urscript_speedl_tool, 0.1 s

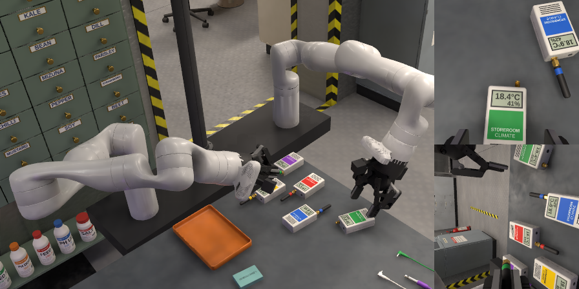R 47 798 939, 62 57 53, -44 82 -37, 8. L 275 900 919, -42 90 -13, -34 -3 94, 64. Camera 971, -6 60 80, 100 10 0

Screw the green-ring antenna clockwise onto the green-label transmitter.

speedl(in_tool([0.000, 0.001, -0.001, 0.00, 0.00, 0.00]), a=5) # right
rq_move(254) # right
speedl(in_tool([-0.002, -0.004, 0.009, 0.01, -0.05, 0.16]), a=5) # left
rq_move(65) # left
